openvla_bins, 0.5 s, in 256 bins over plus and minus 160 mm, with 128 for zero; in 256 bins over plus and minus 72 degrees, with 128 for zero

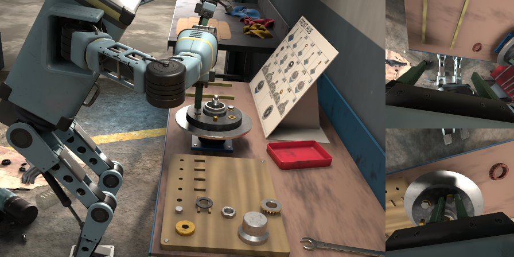R 17 -82 1404, -7 89 45, 2 -45 89, 24. L 25 -360 1721, -30 94 16, 8 19 -98, 110. Base. Camera 654, 7 -89 -45

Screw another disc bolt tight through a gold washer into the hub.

128 128 128 135 41 85 55 128 128 128 128 128 128 255 128 128 128
